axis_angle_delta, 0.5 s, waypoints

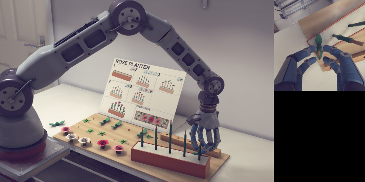R 688 -454 111, -4 1 -100, 35 94 -1, 21, tips 18 -19 147, 18 18 147, -18 17 146, -18 -17 146. Base. Camera -416 -927 802, 76 53 -37, 57 -82 0

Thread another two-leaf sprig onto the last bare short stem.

position: 0.2 1.3 7.9; rotation: -0.03 -0.02 -1.00 4.0; gripper: 2.4; thumb: 0.0 -0.1 0.0; index: 0.0 0.2 0.0; middle: 0.0 0.2 0.0; ring: 0.0 -0.3 0.1
base: 0.0 0.0 0.0
